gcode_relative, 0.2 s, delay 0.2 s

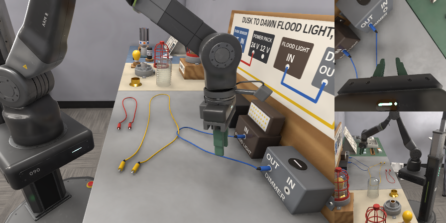R 591 223 883, 20 4 -98, 17 -99 -1, 30. Base. Camera 705 -166 1178, -52 71 -48, 79 62 5

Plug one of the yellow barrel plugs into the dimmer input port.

G91 G1 X-27.2 Y-17.9 Z0.1 A0.0 B-0.1 C-13.3 S30.4
